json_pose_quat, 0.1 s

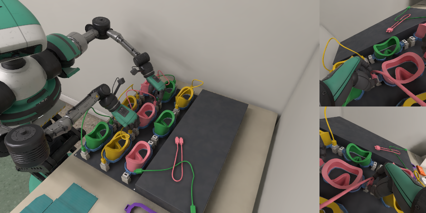R 455 166 11, 1 26 -97, 99 -12 -2, 3, tips 16 34 124, 16 58 125, 7 45 63, -10 43 56, -22 42 51. L 468 351 9, -2 -23 -97, -100 -2 2, 2, tips 14 -35 124, 16 -59 125, 6 -45 63, -10 -43 56, -22 -41 51. Base. Camera 858 -386 740, -33 66 -67, 90 44 0
{"right": {"position": [0.455, 0.166, 0.011], "rotation": [0.095, -0.742, -0.658, -0.088], "gripper": 0.003, "thumb": [0.016, 0.034, 0.124], "index": [0.016, 0.058, 0.125], "middle": [0.007, 0.045, 0.063], "ring": [-0.010, 0.043, 0.056], "little": [-0.022, 0.042, 0.051]}, "left": {"position": [0.468, 0.351, 0.009], "rotation": [0.089, 0.709, -0.696, 0.074], "gripper": 0.002, "thumb": [0.014, -0.035, 0.124], "index": [0.016, -0.059, 0.125], "middle": [0.006, -0.045, 0.063], "ring": [-0.010, -0.043, 0.056], "little": [-0.022, -0.041, 0.051]}, "base": [0.000, 0.000, 0.000]}

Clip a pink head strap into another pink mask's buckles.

{"right": {"position": [0.456, 0.168, 0.007], "rotation": [0.095, -0.741, -0.659, -0.086], "gripper": 0.000, "thumb": [0.019, 0.069, 0.106], "index": [0.023, 0.023, 0.105], "ring": [-0.010, 0.042, 0.056]}, "left": {"position": [0.467, 0.352, -0.011], "rotation": [0.092, 0.709, -0.695, 0.070], "gripper": 0.000, "thumb": [0.019, -0.072, 0.105], "index": [0.023, -0.025, 0.106], "little": [-0.021, -0.041, 0.051]}}
